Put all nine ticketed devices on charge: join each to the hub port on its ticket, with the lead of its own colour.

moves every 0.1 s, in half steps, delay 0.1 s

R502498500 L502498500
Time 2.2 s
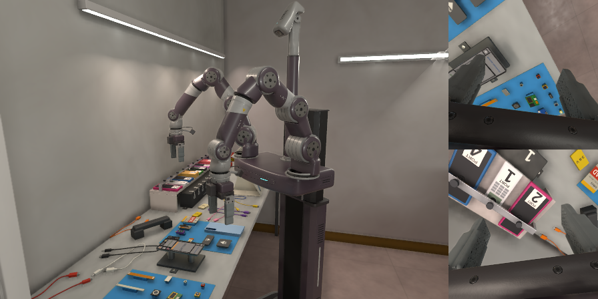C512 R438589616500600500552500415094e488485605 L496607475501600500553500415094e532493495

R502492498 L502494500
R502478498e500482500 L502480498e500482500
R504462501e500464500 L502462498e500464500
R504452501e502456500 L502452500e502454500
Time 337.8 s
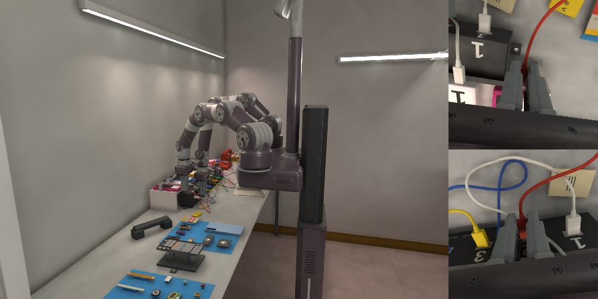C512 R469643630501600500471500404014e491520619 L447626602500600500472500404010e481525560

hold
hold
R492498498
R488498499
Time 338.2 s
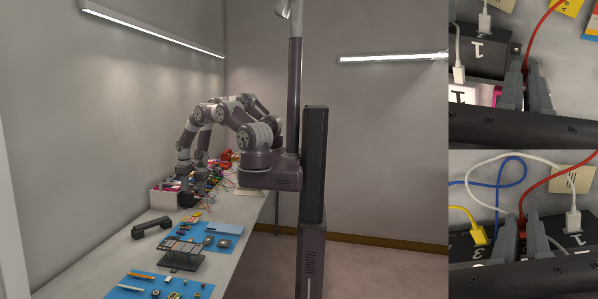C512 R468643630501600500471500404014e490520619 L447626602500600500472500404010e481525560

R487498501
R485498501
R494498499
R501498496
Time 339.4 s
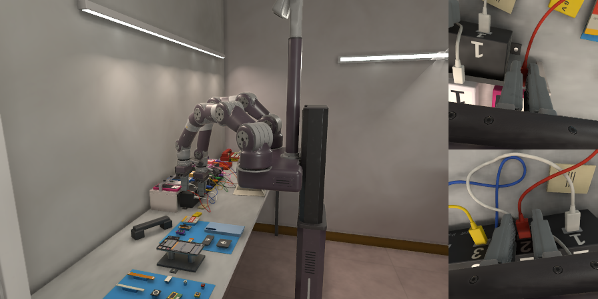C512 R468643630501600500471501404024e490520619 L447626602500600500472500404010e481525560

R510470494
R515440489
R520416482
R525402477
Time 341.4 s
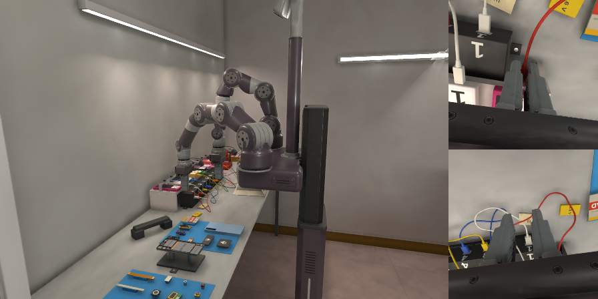C512 R492611604500600500471500404024e511487599 L447626602500600500472500404010e481525560

L485498503
L481496504
L483496502
hold
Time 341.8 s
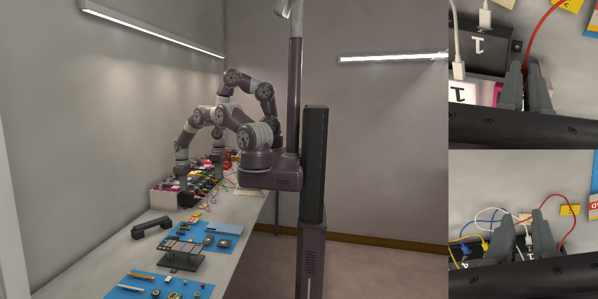C512 R493611604500600500471500404024e511487599 L445626603502600500472500404010e479528560

hold
hold
L477496503
L468498507
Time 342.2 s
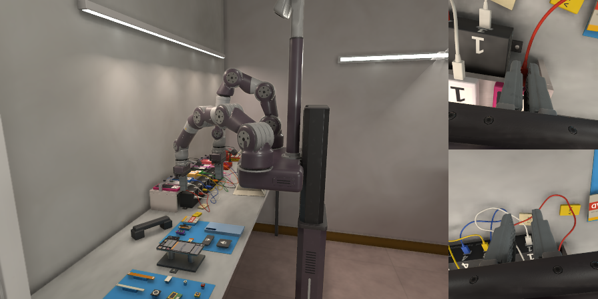C512 R493611604500600500471500404024e511487600 L445626603502600500472500404010e479528560

L463498508
L457500509
hold
L461500510
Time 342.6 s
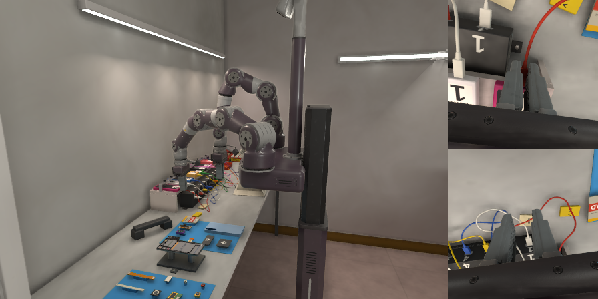C512 R494611604500600500471500404024e511487599 L444626603505600498472500404010e477532560

L479500504
L498500498
L501500496
L501498496
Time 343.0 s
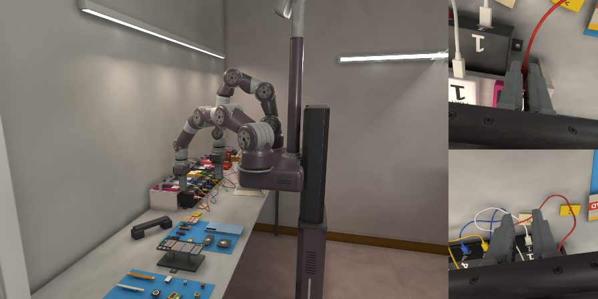C512 R492611604501600500471500404024e510487600 L444626603501600500472501404010e479529560

hold
L499498496
L499498496500500502515
hold
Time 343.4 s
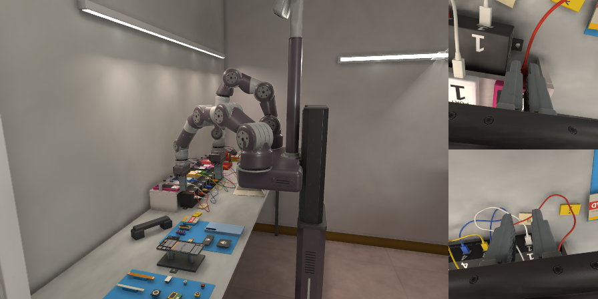C512 R492611604500600500471500404024e511487600 L444626603501600500472501404010e479527560

hold
hold
L505494497
L511472494
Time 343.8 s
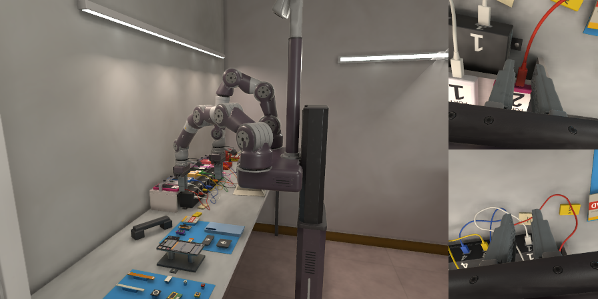C512 R492611604501600500471500404024e511487599 L444626603500600500472500404025e479527560

L519446488
L526428475
L531418460
L534426440
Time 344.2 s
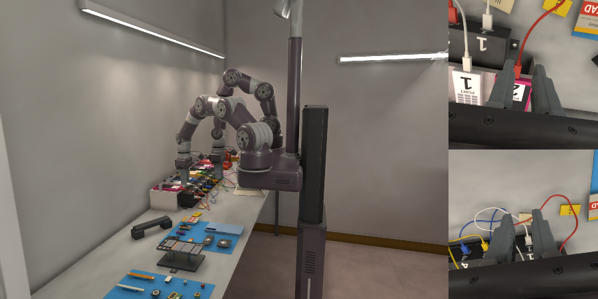C512 R492611604501600500471500404024e511487599 L449614599500600501472500404025e482516557

L533442423
L530466410
L526484401
L523500396
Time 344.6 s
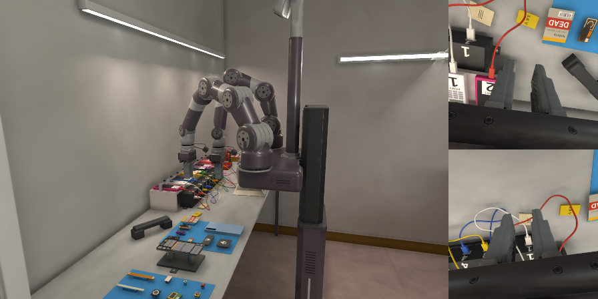C512 R492611604501600500471500404024e511487600 L455604583500600501472501404025e487499547

L519508396
L516514397
L516518397
L516520397
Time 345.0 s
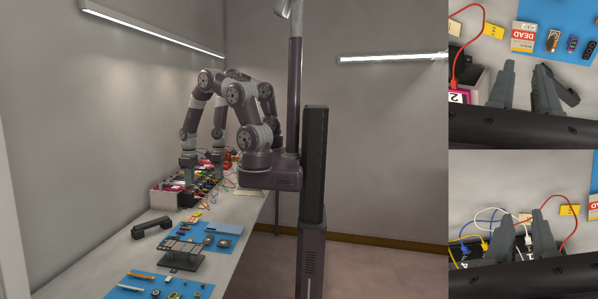C512 R492611604501600500471500404024e511487600 L459606561500600501472501404025e488491536

L516520397
L516518397
L518514399
L520508406
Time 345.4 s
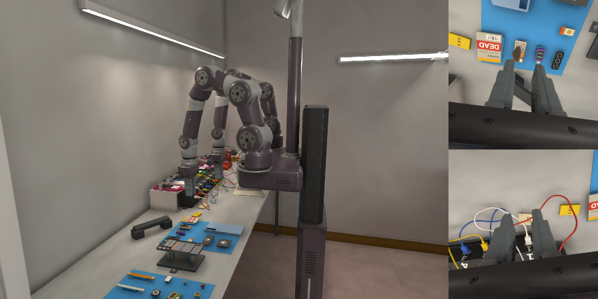C512 R492611604501600500471500404024e511487600 L463610539500600501472501404025e487489526

L518502416
L514498436
L511496457
L507496479
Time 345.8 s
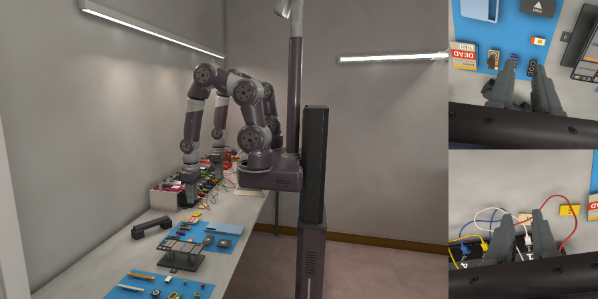C512 R492611604501600500471500404024e511487600 L466611524500600501472501404025e486488517

hold
hold
hold
hold
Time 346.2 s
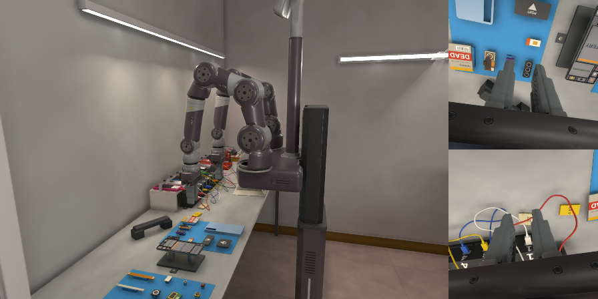C512 R492611604501600500471500404024e511487600 L467611522500600500472501404025e486487515

hold
hold
hold
hold
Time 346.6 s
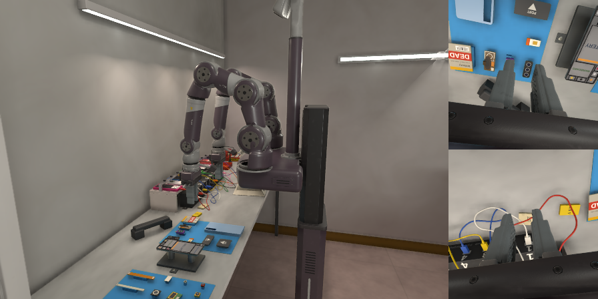C512 R492611604501600500471500404024e511487600 L467611522500600500472500404025e486487515

hold
hold
hold
hold
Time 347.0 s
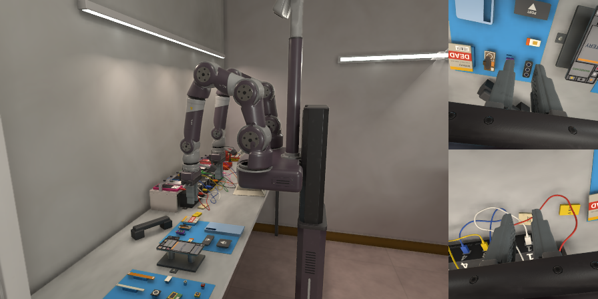C512 R492611604501600500471500404024e511487600 L466611522500600500472500404025e486487515

done
